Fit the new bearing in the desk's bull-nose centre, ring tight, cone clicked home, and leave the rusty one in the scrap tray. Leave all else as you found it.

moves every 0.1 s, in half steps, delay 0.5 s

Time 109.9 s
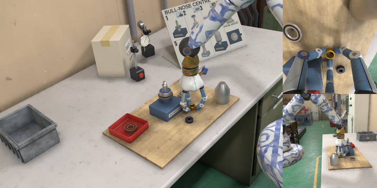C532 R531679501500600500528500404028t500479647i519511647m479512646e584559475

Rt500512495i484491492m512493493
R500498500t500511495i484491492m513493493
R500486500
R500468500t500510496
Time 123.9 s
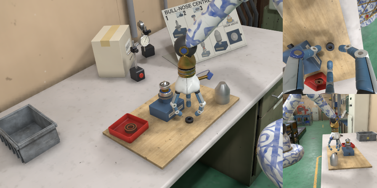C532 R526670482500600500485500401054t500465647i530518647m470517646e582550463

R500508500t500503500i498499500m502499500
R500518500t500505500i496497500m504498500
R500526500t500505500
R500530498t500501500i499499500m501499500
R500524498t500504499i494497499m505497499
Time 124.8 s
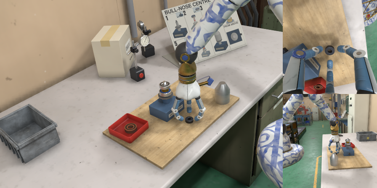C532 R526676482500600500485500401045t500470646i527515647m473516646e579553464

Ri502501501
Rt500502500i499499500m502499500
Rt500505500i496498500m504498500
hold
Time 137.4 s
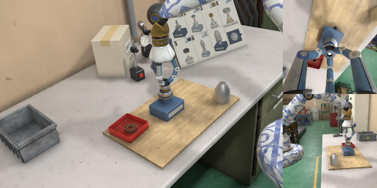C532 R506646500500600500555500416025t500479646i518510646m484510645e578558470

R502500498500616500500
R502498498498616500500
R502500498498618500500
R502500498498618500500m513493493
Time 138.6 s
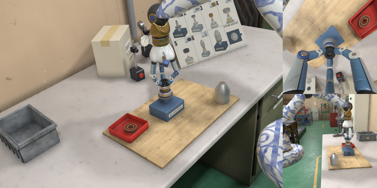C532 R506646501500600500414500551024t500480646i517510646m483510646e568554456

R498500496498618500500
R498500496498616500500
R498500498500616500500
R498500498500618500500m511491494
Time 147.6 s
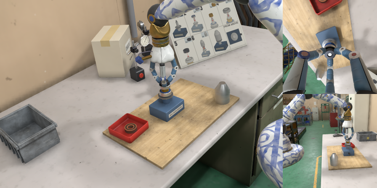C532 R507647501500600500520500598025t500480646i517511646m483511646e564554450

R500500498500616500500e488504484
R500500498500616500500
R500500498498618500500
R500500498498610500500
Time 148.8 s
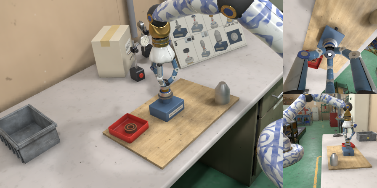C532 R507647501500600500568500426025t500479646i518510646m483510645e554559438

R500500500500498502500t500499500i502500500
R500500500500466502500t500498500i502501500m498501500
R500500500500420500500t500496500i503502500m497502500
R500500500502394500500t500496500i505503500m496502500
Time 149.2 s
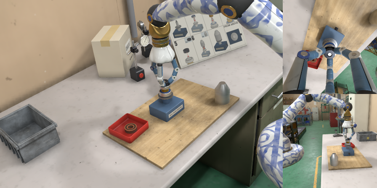C532 R507647501500600500568500427026t500479647i518511646m483510646e553559438

R500500500502388500500t500497500i505502500m496502500
R502498500502388500500i503501500
R500500500500388500500t500499500m498501501
R500498500500388500500
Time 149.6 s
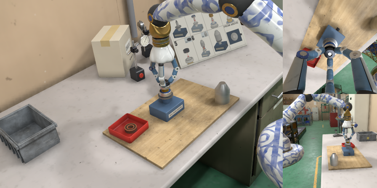C532 R507647500500600500581500441030t500476647i520512646m481511646e554558439

R500498502500388500500
R502498502502388500500
R500500500502388500500
R500500498500388500500
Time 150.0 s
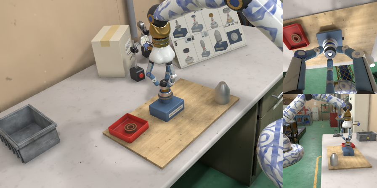C532 R507647500500600500598500521039t500473647i524514647m477513646e558556443

R500500500500388500500
R500498500500388500500
R500498500500388500500
R500500500500388500500
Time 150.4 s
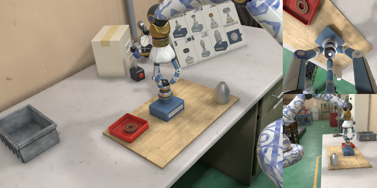C532 R507647501500600501548499588040t500472647i524514647m476514647e561555447

R500500500500388500500
R500500500500388500500
R500500500502388500500
R500498500502388500500
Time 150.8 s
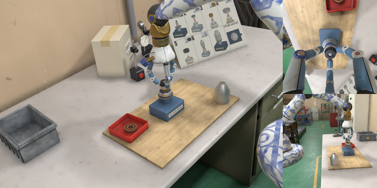C532 R506647500500600500465500594040t500472647i524514647m476514647e565554451

R500498500500388500500
R500500500500388498500
R500500500502388500500
R500500498500388500500
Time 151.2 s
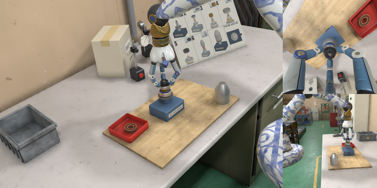C532 R507647501500600500406500534040t500472647i524514647m476514647e568554456

R502498500500388500500
R500498500502388500500
R500500500502388500500
R500500500500388500500
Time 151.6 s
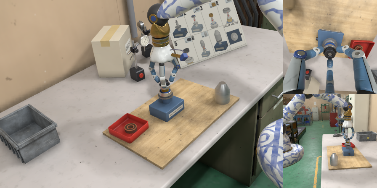C532 R506647501500600500413500452040t500472647i524514647m476514647e571555460

R500500500500388500500
R502500500502388500500
R502500500502388500500
R500500500500420500500
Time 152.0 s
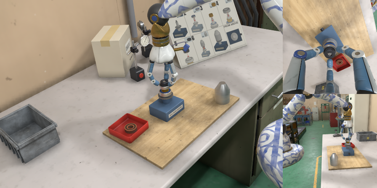C532 R507646500500600500479500402040t500472647i524514647m476514647e574555464

R500498500500466500500
hold
R500500500
Rt500501500i499500500m501499500
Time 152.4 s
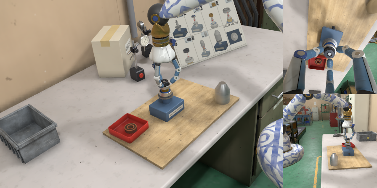C532 R507647501500600500560500420040t500472647i524514647m476514647e577557469

Rt500505500i496498500m505497500
hold
Rt500505500i496498500m505497500
Rt500505500i496498500m504498500
Ri496498500
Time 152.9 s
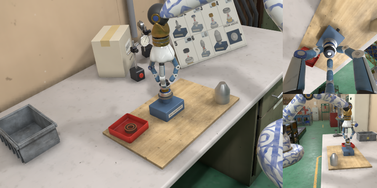C532 R507646501500600500578500438040t500472647i524514647m476514647e578558471

Rt500504498i495497498m506496497
Rt500509495i490494494m512493493
R502500500500502500500i490494494m512492493
R502498500500534500500t500510495i489494494m513492493
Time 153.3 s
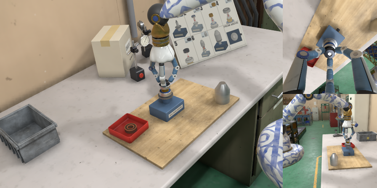C532 R507647501500600500578500438029t500477647i520512647m481511647e578558471

R500498500500580500500
R500498500498608500500t500512495i488494494m514492492
R500498500498614500500t500513494i485492492m516490491
R500498498500612500500t500515493i483491491m518489489
R502498498500614500500m518488489
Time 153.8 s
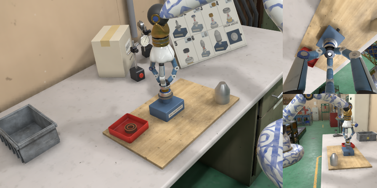C532 R506647501500600500578500437024t500479646i517510645m483510646e578558471

R502498498500614500500
R502498498498612500500
R502498498498612500500
R502498498498614500500
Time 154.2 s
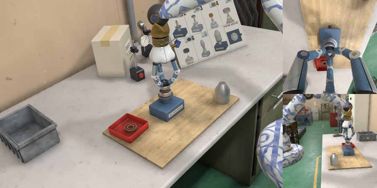C532 R506647501500600500517500402024t500480646i517510645m484510646e576557467

R502498498498614500500
R502498498498612500500
R500498498498612498500
R500498498498612498500
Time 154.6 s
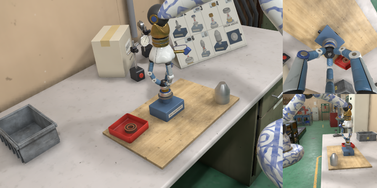C532 R506647501500600500437500422023t500480646i517510645m483510646e573555462

R500498496500614500500
R502498496500614500500
R500498496498614500500
R500498498498612500500
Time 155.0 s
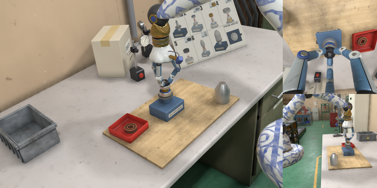C532 R506647501499600500400499498023t500480646i517510645m483510646e570554458

R500498498500612500500
R500498496500612500500m517486489
R500498496500604500500
R500498498500594500500
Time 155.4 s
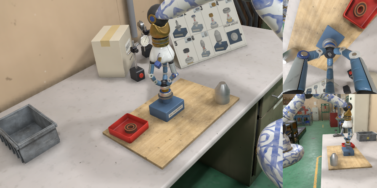C532 R507647501500600500433500574023t500480645i517510645m484510646e566554453

R500498498500580500500
R500498498498566500500
R500498498498560500500
R500498498500558500500
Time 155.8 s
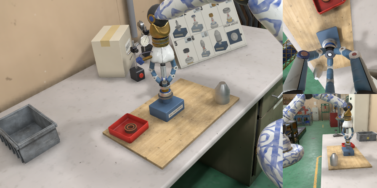C532 R507647501500600500512500599023t500480645i517510645m484510646e563555449

R498498498500558500500
R498498498500558500500i480493490
R498498498500558500500i479495490m514483490
R500498500500558500500
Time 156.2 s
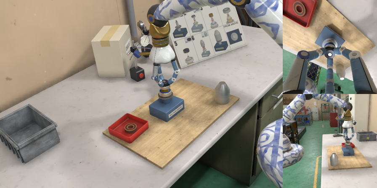C532 R507647501500600500568500573024t500480646i518510646m484510646e560555446

R500498500500558500500i478497490m512481490
R500498500500558500500
R500498498500556500500i477499490m511478489
R500498498500554500500i477500490m510476489
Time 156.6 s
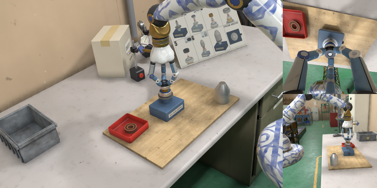C532 R507647500500600500593500537024t500480646i520507646m486513645e558556444

R500500498500538500500
R500500500500518500500
Ri476501490m511479489
hold
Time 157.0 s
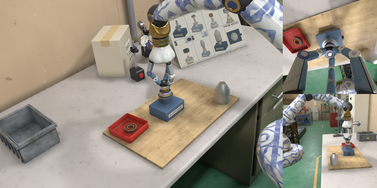C532 R507647501500600500600500495024t500480646i519506645m487515646e556557441

Rt501513495i478498491m513482490
Rt500506498i491499497m506493497
Rt500499500i500500501m499500500
Ri500501500m499500500
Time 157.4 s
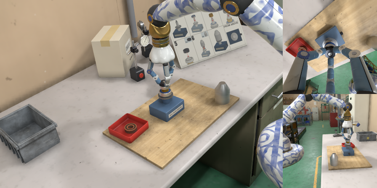C532 R506647500500600500595500469024t500480646i520506645m486512646e555558440

Rt500498500i501502500m498500500
R500492500t500498499i501502499m498500499
R502480500t500497500i503503500m496501500
R514470502500496500500t500490500i507507500m487504500
R530466504500490500500t500485501i511510501m484506501
R556476510500480500500t500482501i514512501m482508501
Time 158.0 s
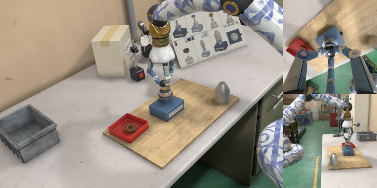C532 R506647500500600500595500468028t500478646i522506646m485513646e555558440

R582492514500472500500t500488500
R596504516500466500500
R598512516500462498500
R596518516500462498500t500499500i501501500
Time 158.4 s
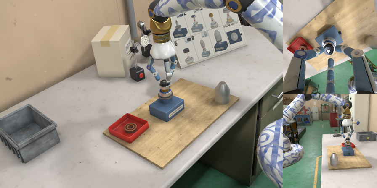C532 R508642501500600500595500470041t500471646i526511646m477515646e557556439

R596524516500460498500
R594528516500460498500i500501500
R592530516500462498500
R584534514500468500500
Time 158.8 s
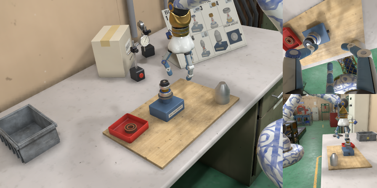C532 R527641504499600500600501492071t500456646i538521647m463522647e567548440

R576538512500474500500
R554532508502482498500
R528524504502490498500
R510516502500494500500
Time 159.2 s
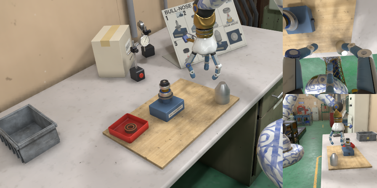C532 R547647507500600500598500522072t500456646i538522647m462522647e576543442

hold
hold
R500498500
hold
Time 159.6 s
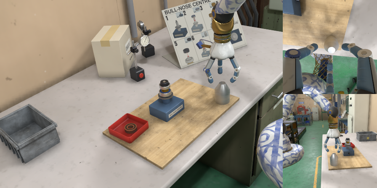C532 R562654509500600500592500539072t500456646i538522647m462522647e581542446

hold
R502512500
R504528500
R502544500
R500556500e484520528
